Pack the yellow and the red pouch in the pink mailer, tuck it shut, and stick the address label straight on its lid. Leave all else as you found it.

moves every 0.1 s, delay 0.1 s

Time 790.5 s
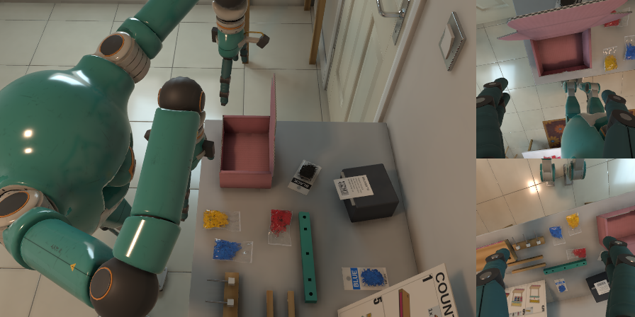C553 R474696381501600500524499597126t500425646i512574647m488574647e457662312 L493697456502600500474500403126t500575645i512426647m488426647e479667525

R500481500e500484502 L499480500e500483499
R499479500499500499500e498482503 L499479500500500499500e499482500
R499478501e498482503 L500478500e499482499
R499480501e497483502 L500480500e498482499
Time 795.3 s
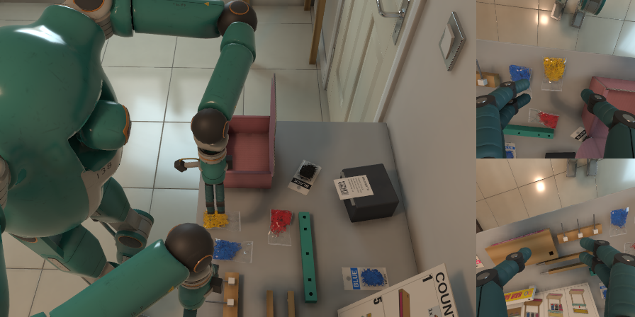C553 R478719327500600500524500597068t500457646i512542647m488542647e417656284 L483741400501600498498502600071t500545646i512456646m488456646e496674476

L498521500
L500511500500500500500
hold
hold
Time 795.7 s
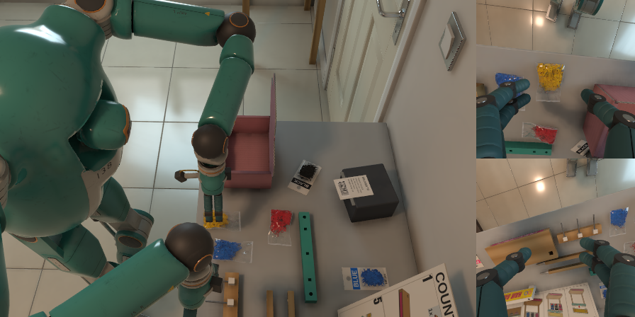C553 R478719327500600500524500597068t500457646i512542647m488542647e417656284 L482749400500600500499500600071t500545646i512456646m488456646e496680473

hold
L500504499500501500500
L500508498
L501514496500502500500
L501519495499503500500
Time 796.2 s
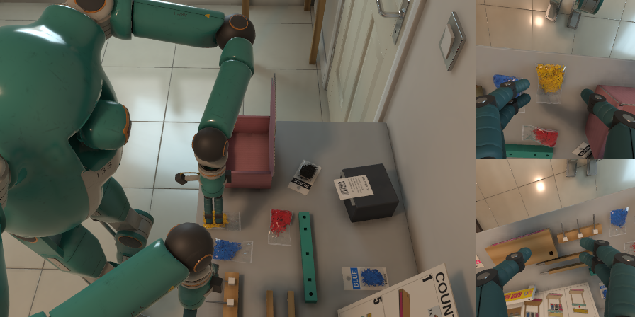C553 R478719327500600500524500597068t500457646i512542647m488542647e417656284 L482751400500600501500499600071t500545646i512456646m488456646e495681473

L501522495
L501523496500502500500t500496500i500504500m500504500
L501520497t500488500i500512500m500512500
L500517499i500512500m500512500
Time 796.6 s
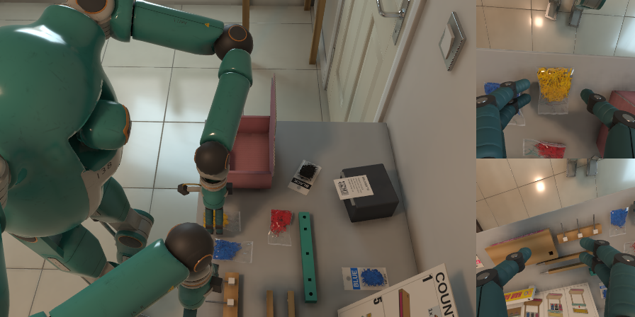C553 R478719327500600500524500597068t500457646i512542647m488542647e417656284 L483761398500600500504500600068t500543646i512458646m488458646e494687471

L500513500t500488500i500512500m500512500
L500509500t500488500i500512500m500512500
L500505501t500487500i500512500m500512500
Lt500487499i500512500m500512500
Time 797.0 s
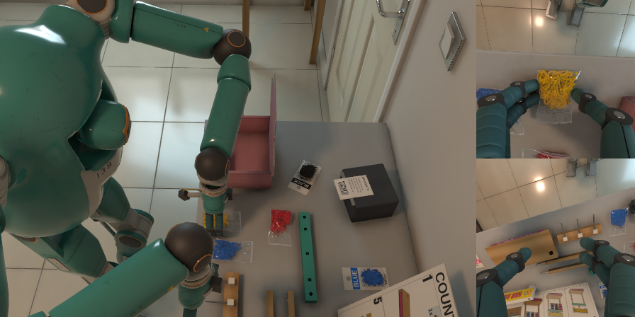C553 R478719327500600500524500597068t500457646i512542647m488542647e417656284 L483765397500600499504501600042t500530646i512471647m488471647e493690470

Lt500497499i500501500m500501500
R501500499 L500506501t500493498i500504499m500503499
Lt500490497i500507498m500506498
Lt500488497i500508499m500507499
